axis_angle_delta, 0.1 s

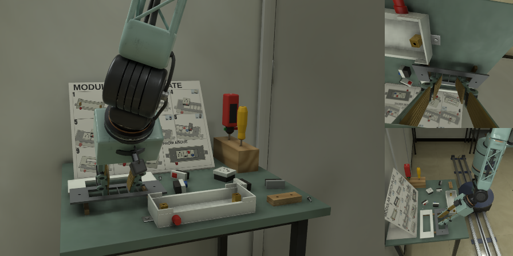R 717 -566 48, 2 -68 -74, 100 1 1, 47. Camera 812 219 344, -33 -92 -20, -94 33 1

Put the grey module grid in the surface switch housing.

position: -2.1 1.3 3.4; rotation: -0.99 -0.15 -0.01 1.1; gripper: 3.6
